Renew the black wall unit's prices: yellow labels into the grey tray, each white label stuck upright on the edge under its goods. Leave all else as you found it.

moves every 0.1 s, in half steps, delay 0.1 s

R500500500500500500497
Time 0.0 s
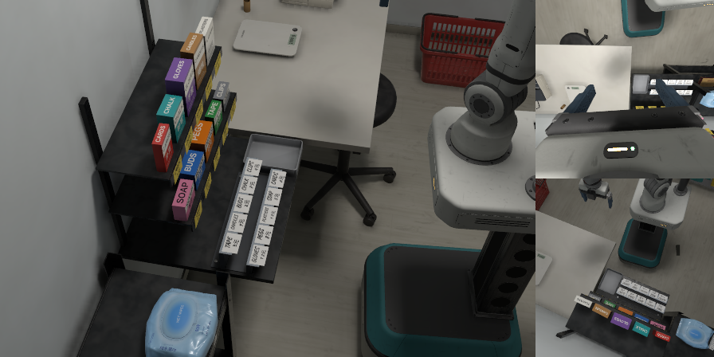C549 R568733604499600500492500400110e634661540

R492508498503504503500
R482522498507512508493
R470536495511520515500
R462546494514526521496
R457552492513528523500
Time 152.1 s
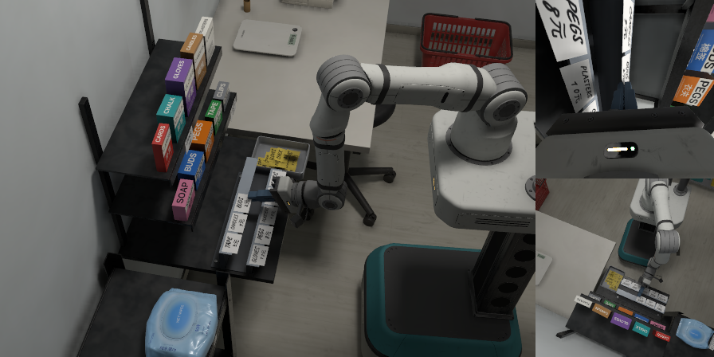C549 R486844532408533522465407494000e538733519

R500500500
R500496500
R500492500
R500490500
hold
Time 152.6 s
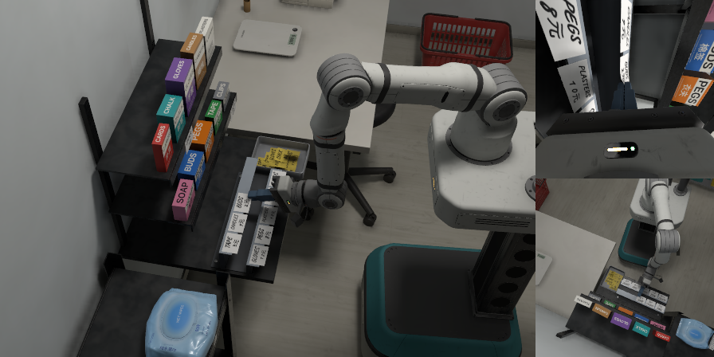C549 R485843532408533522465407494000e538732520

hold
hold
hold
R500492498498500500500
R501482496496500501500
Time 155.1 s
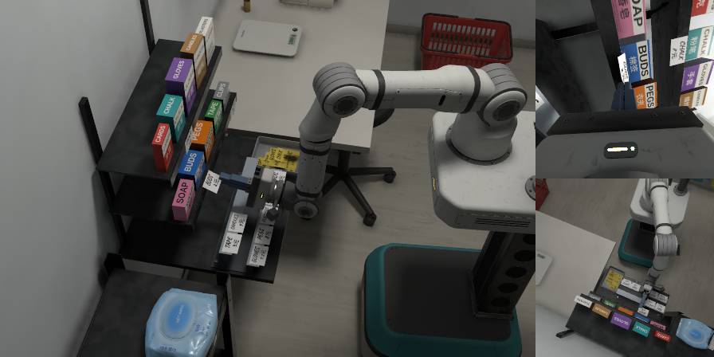C549 R467820528403482519519402505000e536738520

R485518503512502492500
R483510502504500491500
R483502502499500487500
R485500503498500483500
R487498503496500481500
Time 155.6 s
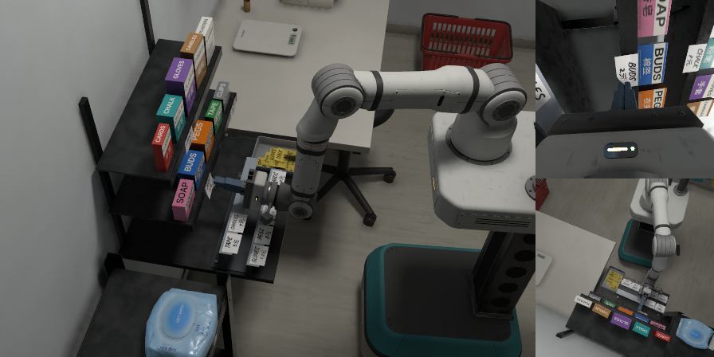C549 R463824528402489519511401498000e536740521

R491496502496500483500
R491498502496500489500
hold
hold
R498498502
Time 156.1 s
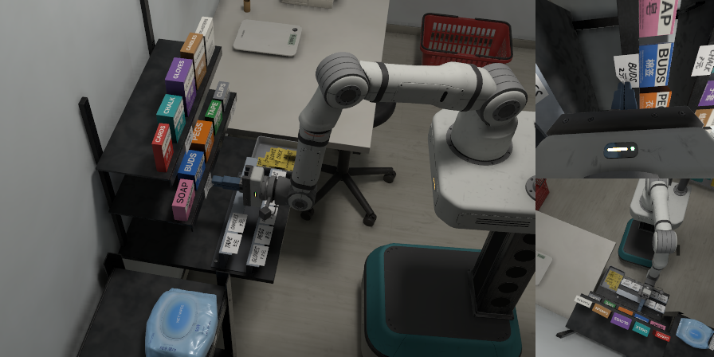C549 R462824528402500519500400500000e537733522

R504498499
R506498499
hold
hold
R496498501500500500516
R487496503500500500532
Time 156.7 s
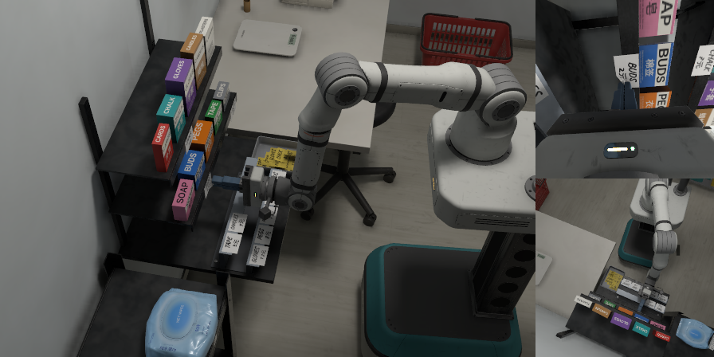C549 R462824528402500519500400500000e537733522

R485496503
hold
hold
hold
hold
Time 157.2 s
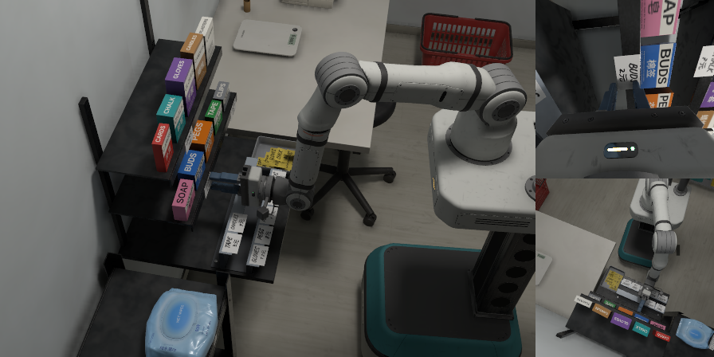C549 R461824529402500519500400500031e537733522

R496496501
R495502497
R492508490
R490510473
R485506456500500500500
R483502445
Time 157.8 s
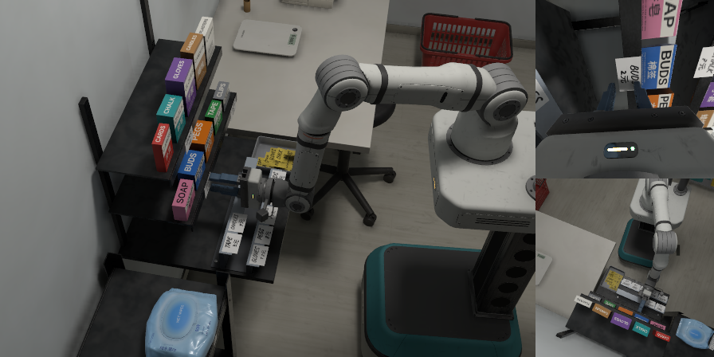C549 R461825527402500519501400500032e537735521

R487500446
R505500460
R523500480
R524500495
hold
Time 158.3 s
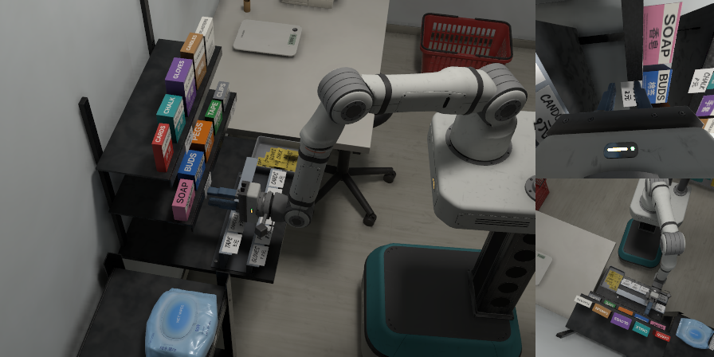C549 R461825517402499519501400500032e539735513

R502500498
hold
R506498499500500500497
R526500495499500494500
R549504490499500487500
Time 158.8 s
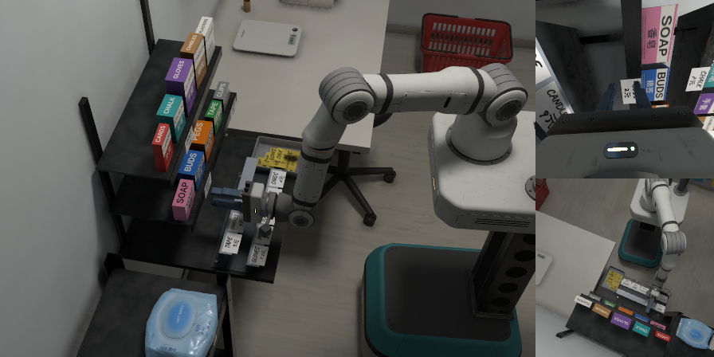C549 R463825516402500519500400500032e540735512

R574506490497500479500
R586512490493500474497
R587522495494500470500
R582534500495500468500
R561552501496500472500
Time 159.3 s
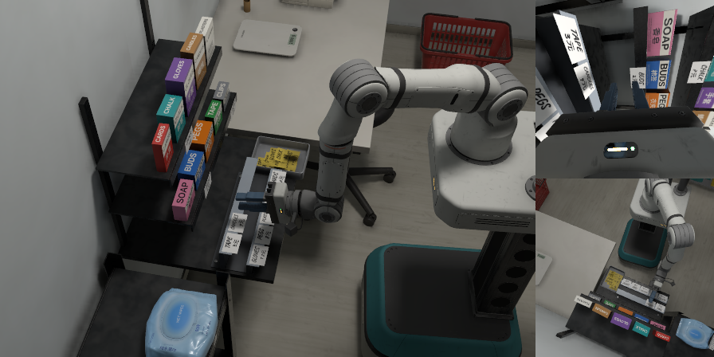C549 R481828514404519518482402504026e545725507

R536564502496502481500
R514558501498502489500
R500538502499500496500
R493522503
R493514503
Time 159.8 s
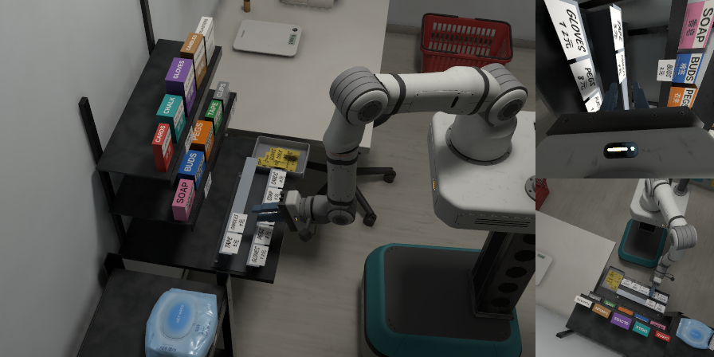C549 R490841515408534518467406506026e545728505

R496508499
R500504500
hold
R500500500
hold
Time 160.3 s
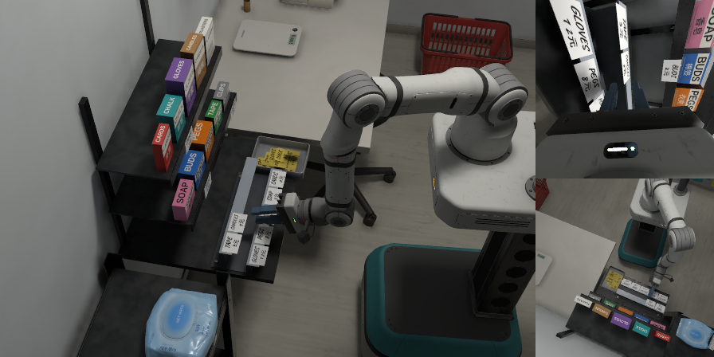C549 R489843515408534518467406506026e544731505

hold
R485502503511500498500
R470506506519500496500
R468508507519500496500
R476506505515500497500
R487502503
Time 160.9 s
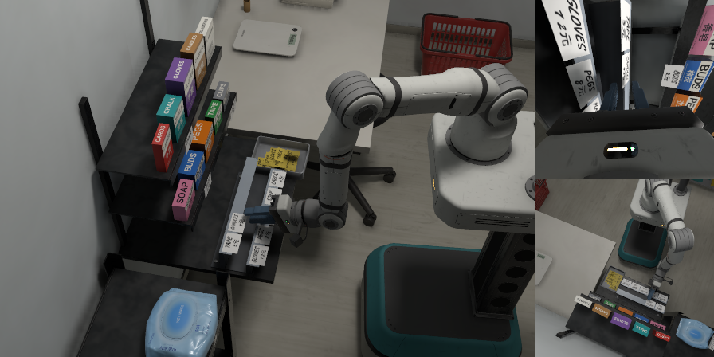C549 R484844516408534521465406497026e543732506

hold
hold
R500498500500500500474
hold
hold
hold
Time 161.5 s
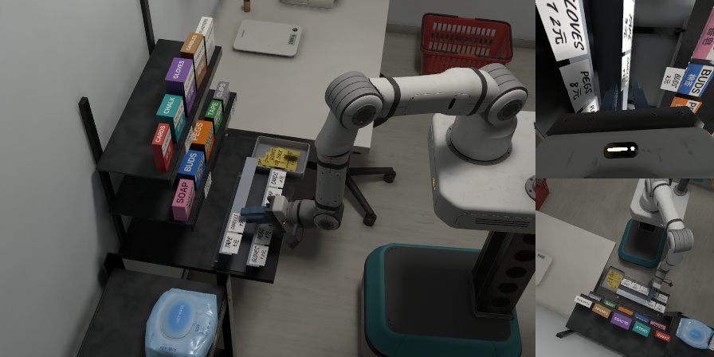C549 R482844516409534522464407494026e543732506

hold
hold
hold
R500500500
hold
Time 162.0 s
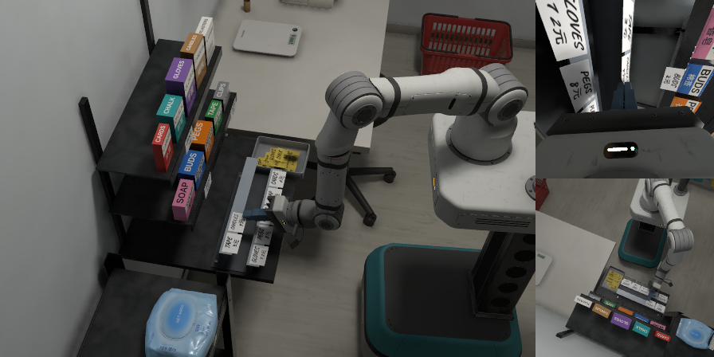C549 R483844516408534522464407494000e543732506

R500500500
R500498500
R500494500
R500490500
R500490500
hold
R500500500
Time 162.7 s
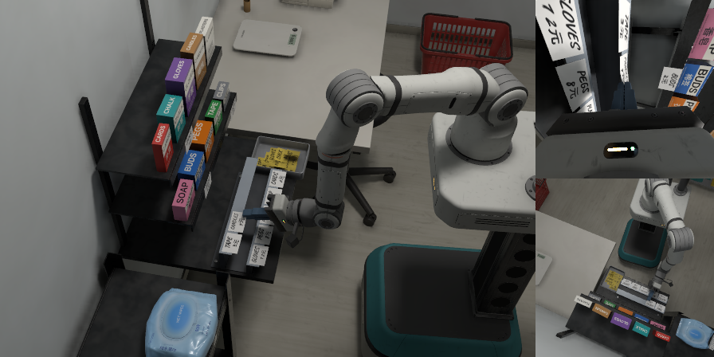C549 R483843516408534522464407494000e543731506

hold
hold
hold
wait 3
R500494498498500502500
R500482498495500503500
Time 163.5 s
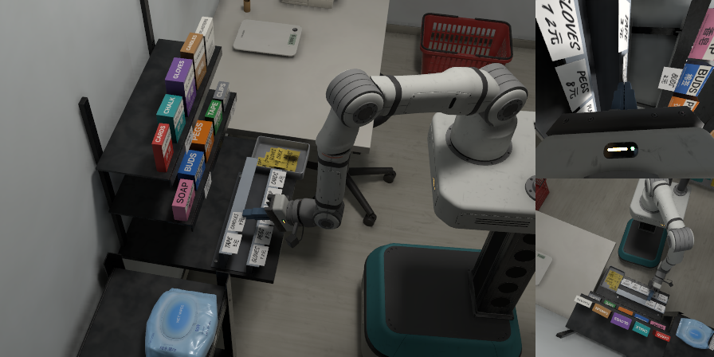C549 R483843516409534522464407494000e543731506

R499462504494500509500
R499442516490500516500
R499424534487500522500
R497412553487500524500
R496410565489500522500
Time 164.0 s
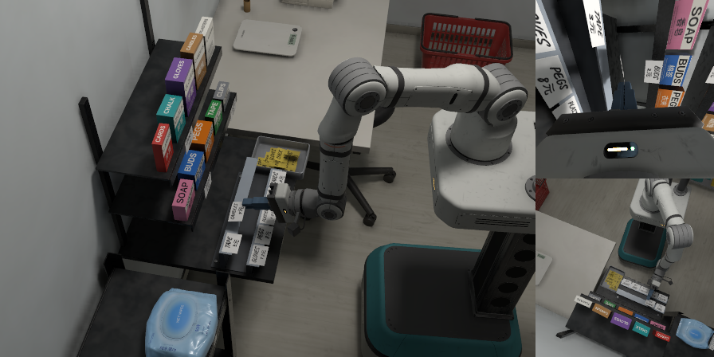C549 R482832519405525520474403501000e544724510

R495412571489502520500
R496414573492502519500
R496418575492500517500
R495420579493500515500
R494422581495500513500
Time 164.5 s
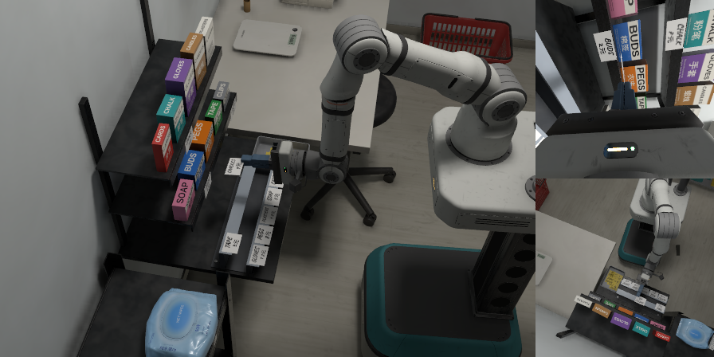C549 R481809537402510519491401510000e546711528

R495422579495500513500
R493424578495502513500
R489422579495502515500
R484424581494500517500
R478428579496500518500
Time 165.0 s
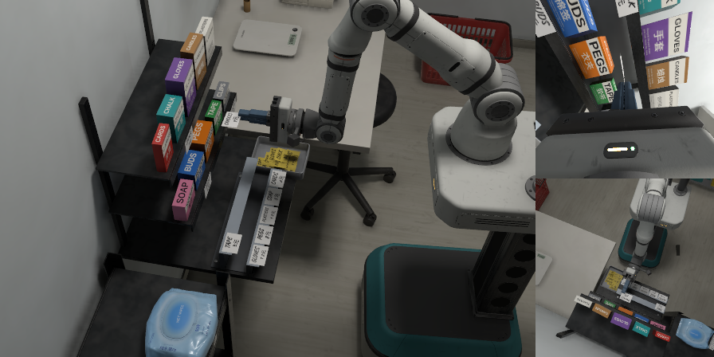C549 R479789558402499519504401515000e554698546

R471434574498500520500
R465450556498500520500
R463470537500500516500
R467490519500500510500
R475502509501500504500
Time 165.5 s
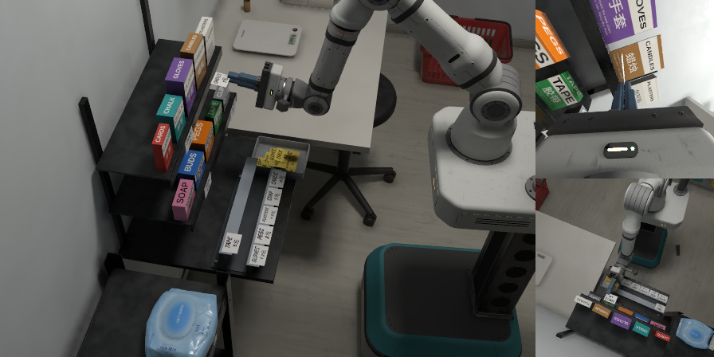C549 R471774574403484519519403517000e557696558

R485514503502500500500
R494522501504500499500
R498530500513502497500
R498530502524504495500
R494530501526504495500
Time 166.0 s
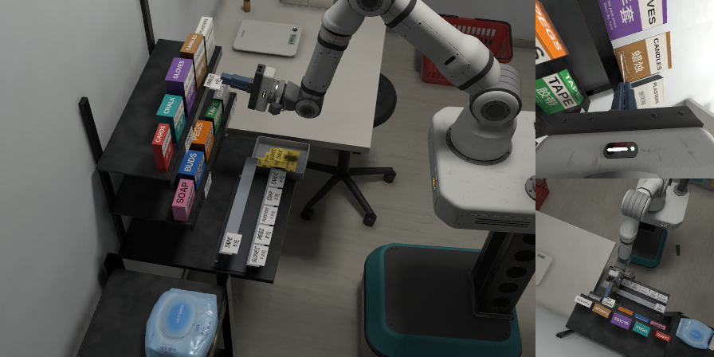C549 R468778576403482519520403513000e553701559

R489528502522504495500
R485520503514502493500
R483510502504502491500
R485502503499500487500
R485498503497500485500
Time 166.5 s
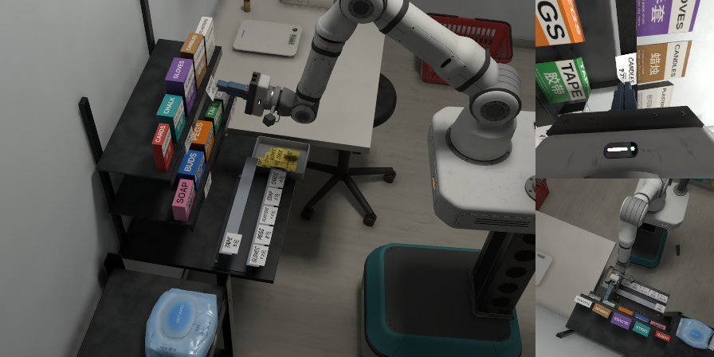C549 R464784576403485519515401497000e550705560

R487496503496500483500
R491498502496500481500
R491498502
hold
hold
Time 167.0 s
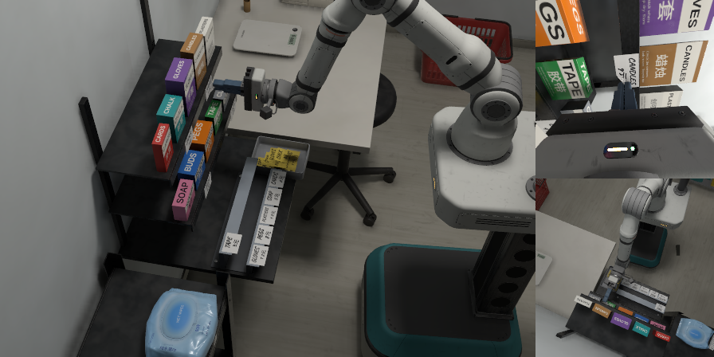C549 R463784576402499519501400500000e555699559

R498498500
R504498499
R506498499500500500500
hold
hold
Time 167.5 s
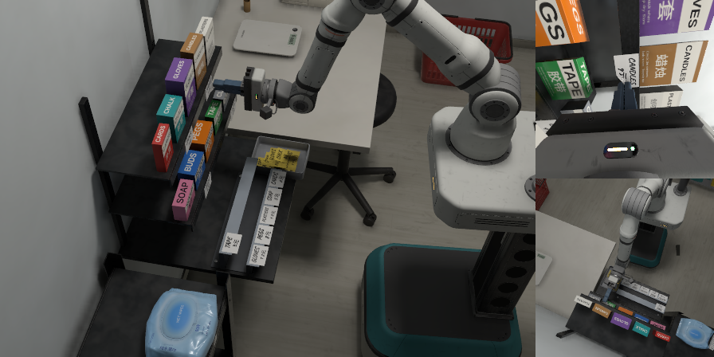C549 R463784576402499519501400500000e555698559

R496498501500500500516
R487498503500500500532
R485498503
hold
hold
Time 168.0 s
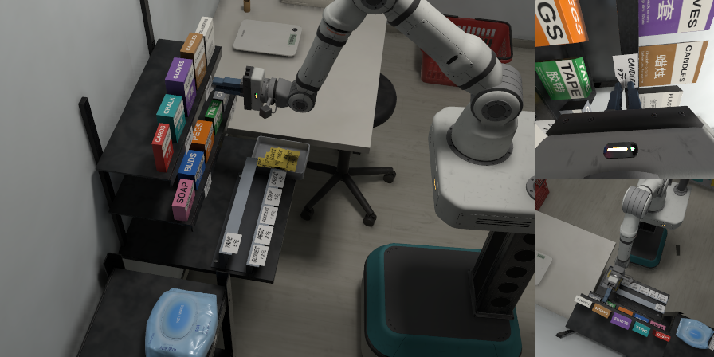C549 R462783577402500519500400500014e555698559

hold
hold
hold
R495504497
R492510488
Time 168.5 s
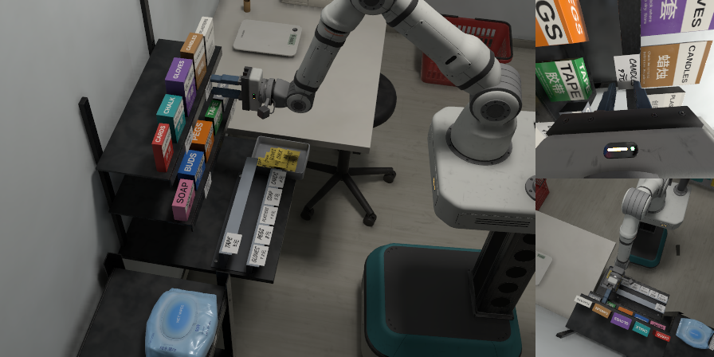C549 R461784577402500519500400500032e554699559

R490510471
R487506456500500500500
R485502446
R489500448
R506500462
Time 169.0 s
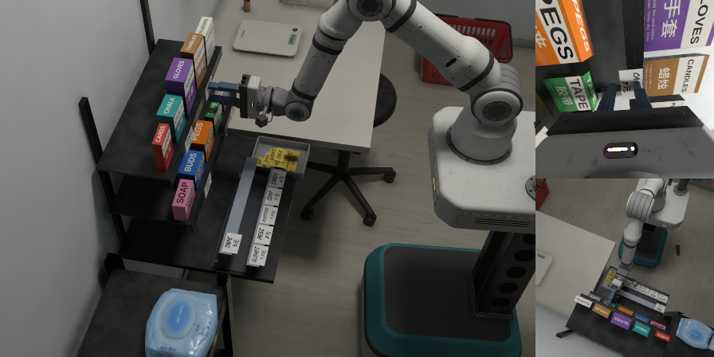C549 R460785570402499519501400500032e552700554

R525500481
R526500495
hold
hold
hold
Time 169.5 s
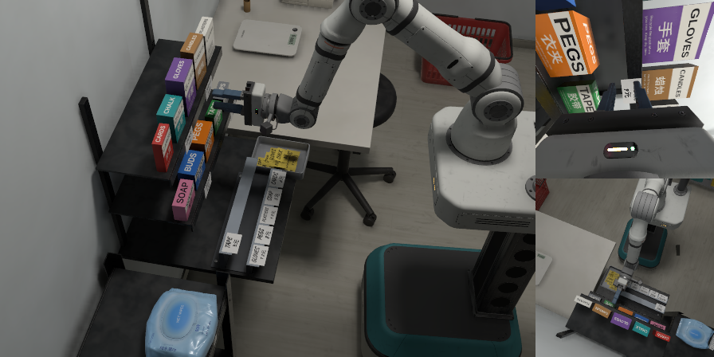C549 R463785564402499519501400500032e553699551

R528506486499500494497
R552516467497500487495
R562532442496500483500
R554548424498500483500
R544560413498500483500
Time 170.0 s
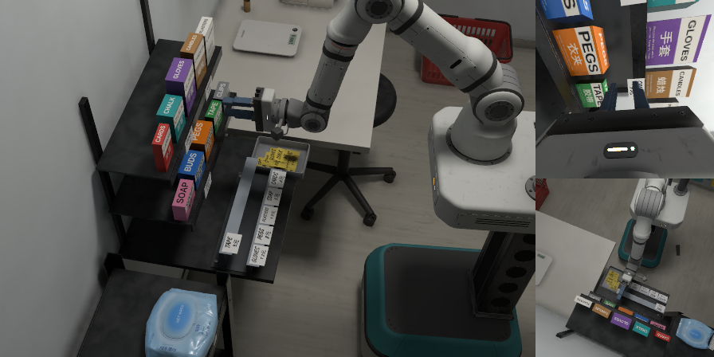C549 R471789558402507519493400502027e555696546

R536562410497500485500
R530562410497500487500
R526564410498500489500
R522566409498500489500
R520566408498500489500
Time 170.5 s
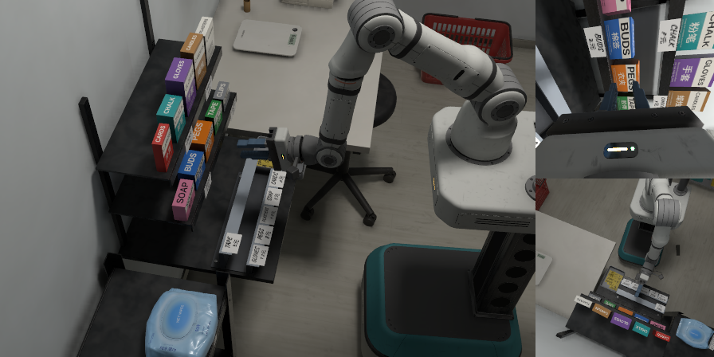C549 R481805535404520519480402504027e552702527

R520566410498500489500
R520568410498500491500
R517570412498500491500
R517572414498498489500
R513576423498498491500
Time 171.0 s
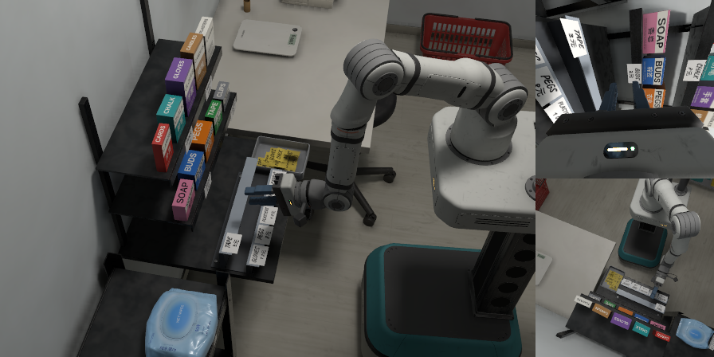C549 R486823511406528519472404505027e551714506

R508578438497500493500
R498566465
R492548488
R492530500
R495518503
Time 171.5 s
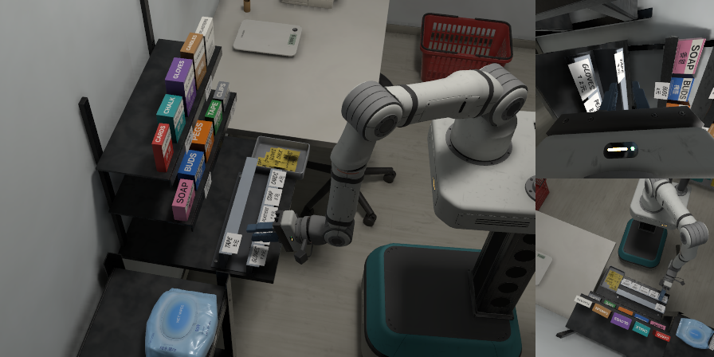C549 R487840498407533518468406507027e550729494

R498508502
R500504500500500498500
R500500500
hold
hold
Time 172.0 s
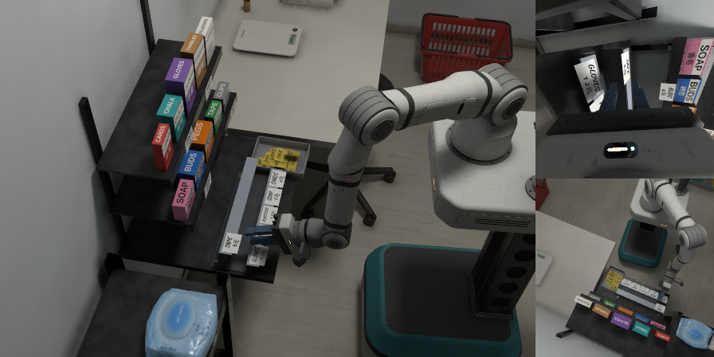C549 R486843498408534518467406506027e549731494

hold
R485502503511500498500
R472504506519500496500
R468506505519500496500
R474506505515500497500
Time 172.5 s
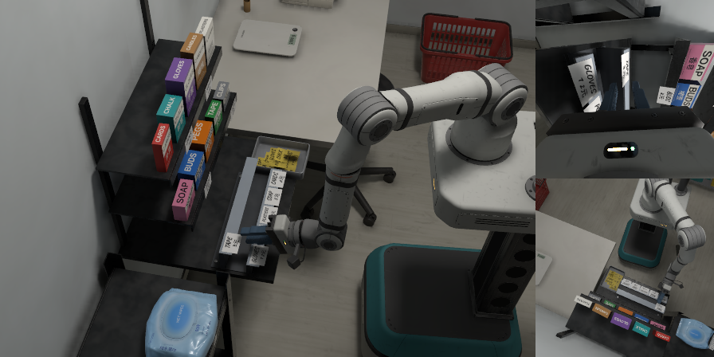C549 R482844499408534521465406498027e548732494

R485502503
hold
hold
R502500500500500500473
hold
hold
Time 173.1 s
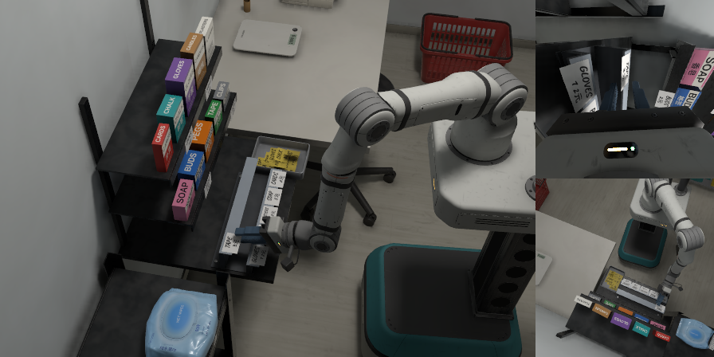C549 R480844500409533523464407494027e547734495

hold
hold
hold
hold
hold
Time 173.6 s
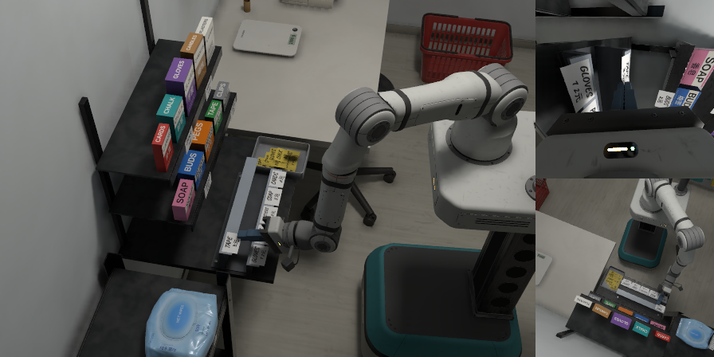C549 R480844500408533523464407494000e548734495

R498496500
R498492500
R498488500
hold
hold
hold
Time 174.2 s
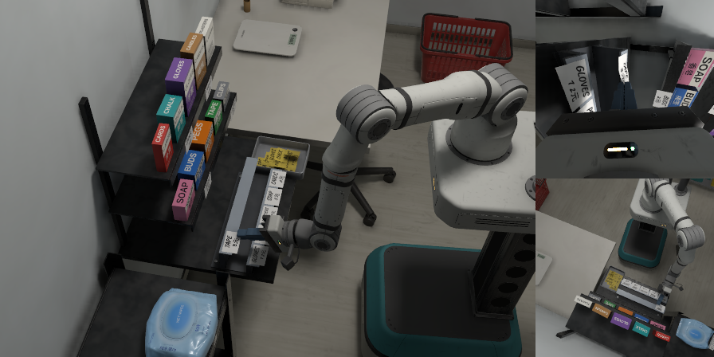C549 R480843500409534523464407494000e548732495

hold
R500492498
R500482498495500503500
R503466507492500510500
R503452525488500518500
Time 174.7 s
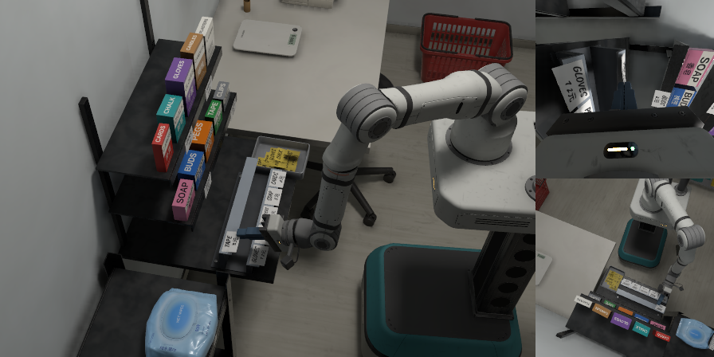C549 R480841499408533522465406495000e548731496

R504442554486500526500
R509440582486500528500
R513448599488500526500
R511456607489500522500
R513466609490500518500
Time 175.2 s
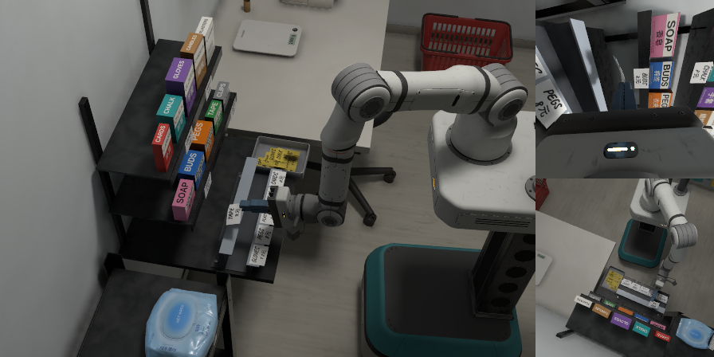C549 R481827515403516519485401506000e545726507

R512470611492502517500
R512472611493502515500
R510474611495500515500
R508476612494500517500
R504476611494500517500
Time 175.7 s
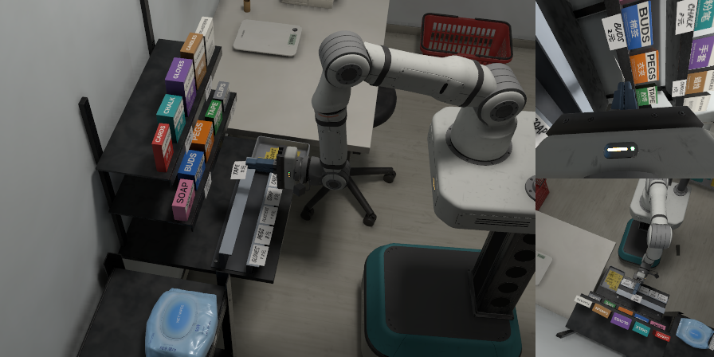C549 R484819544402503519499401513000e538725533

R496476610494500519500
R487476604495500521500
R474484580498500520500
R466490552500500518500
R470498524501500513500
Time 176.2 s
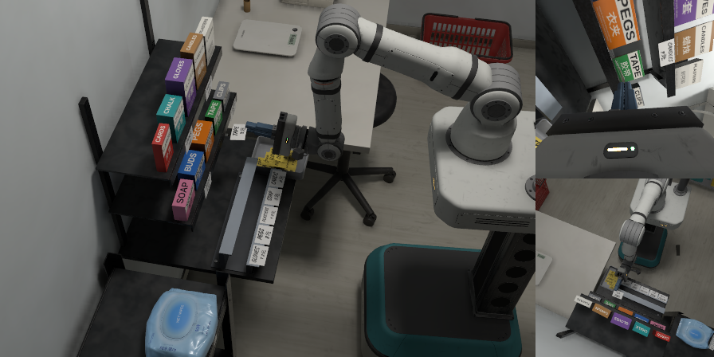C549 R482814570403487519516403518000e538729560

R477504511
R485514503502500500500
R492522500505502497500
R496528499513504497500
R498530500524504495500
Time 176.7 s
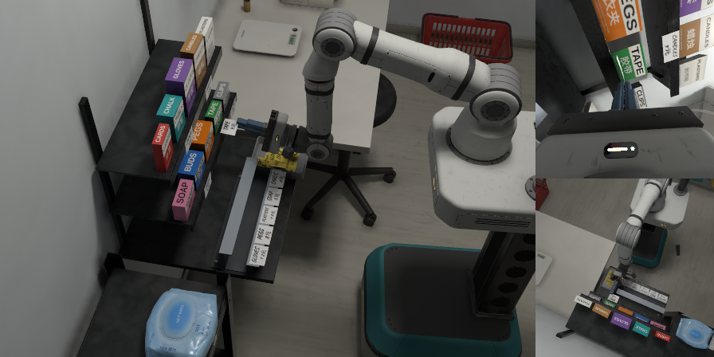C549 R476816574403482519521403516000e537734563

R496530501526504495500
R489528504522504495500
R485520503514502493500
R483510502504500491500
R485502503499500487500
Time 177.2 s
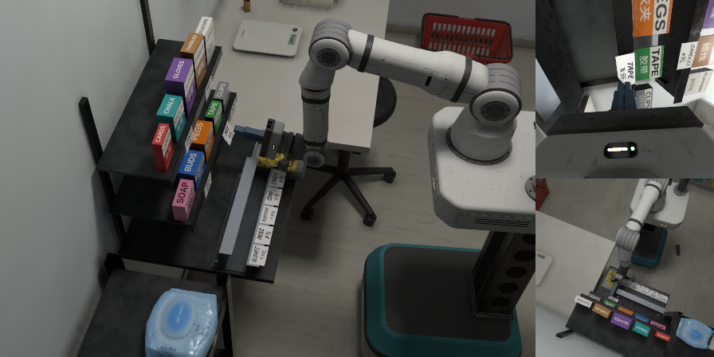C549 R474823574403483519517401497000e535741563

R485500503496500483500
R487498501496500481500
R489498502496500483500
R489498502498500489500
hold
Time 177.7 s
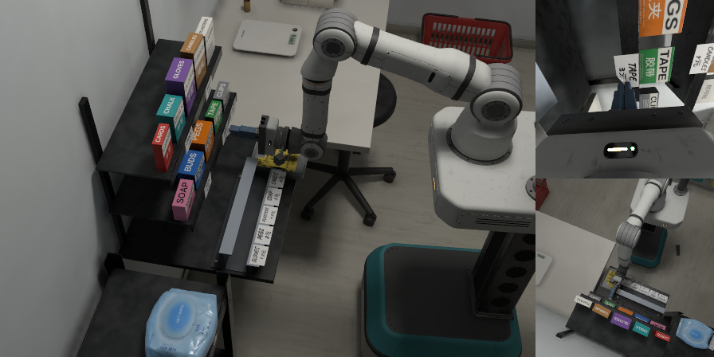C549 R471824575402498519502400500000e537733563

hold
R498498500
R504498499
R506498499
hold
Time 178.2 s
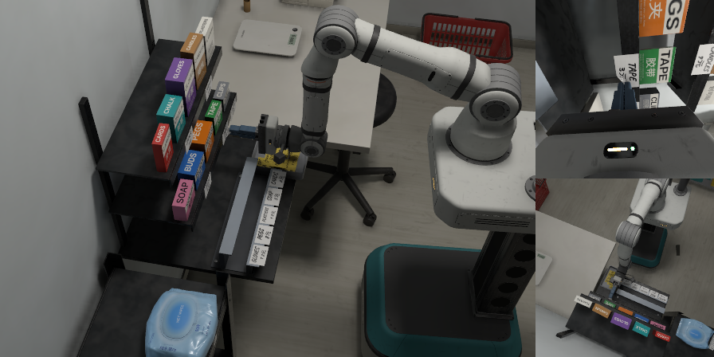C549 R471824575402499519501400500000e538732563

hold
R496498501500500500516
R485498503500500500532
R483498502
R483498502
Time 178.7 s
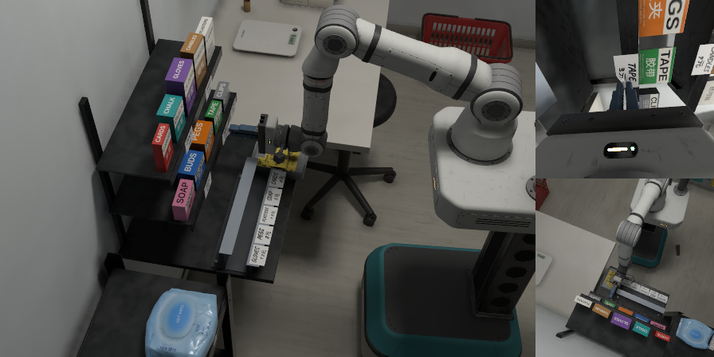C549 R471824575402500519500400500009e538732563

hold
hold
hold
R496498501
R495504497
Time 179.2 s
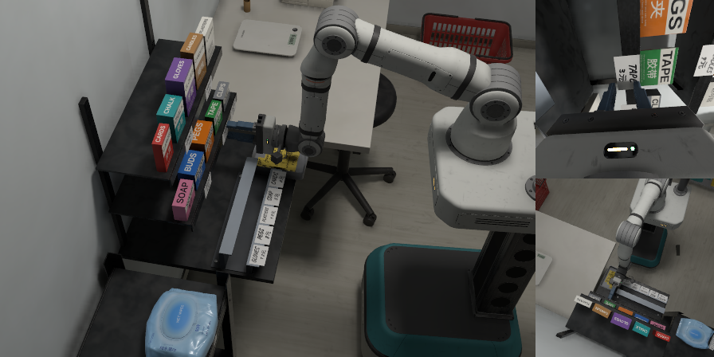C549 R470824575402500519500400500031e538732562

R492510490
R490510471
R485506456
R485500448
R489500448
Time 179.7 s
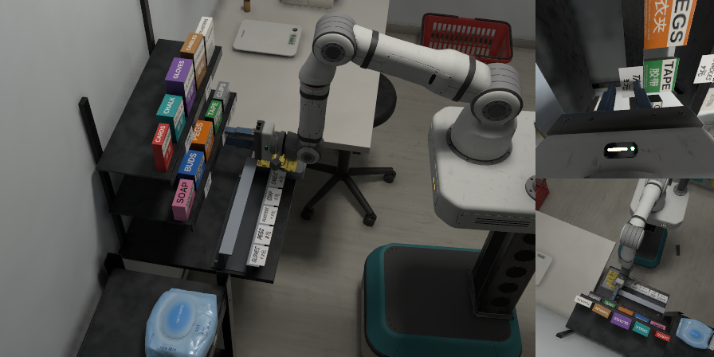C549 R469825569402499519501400500032e536734558

R504500462
R525500481
R526498495
hold
hold
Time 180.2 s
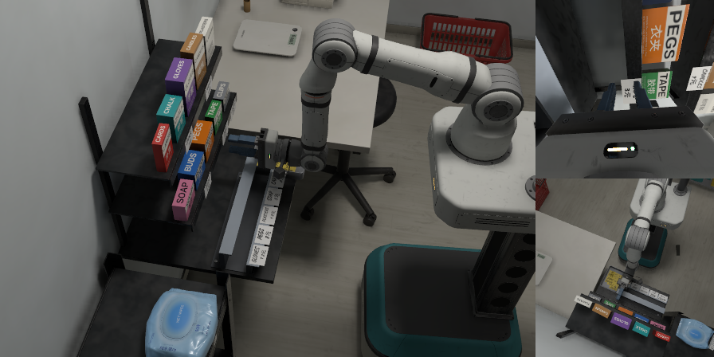C549 R471825563402499519501400500032e536733552

hold
R529502496499500494497
R561506491497500487500
R587514486496500481500
R599522489497500479497
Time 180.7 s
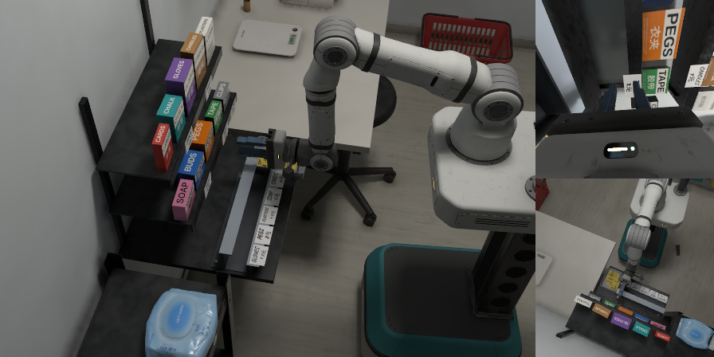C549 R480826562402506519494400501029e536731551

R602530492495500478500
R604538494495500478500
R602546494497500479500
R597552497496500481500
R582562498498500483500
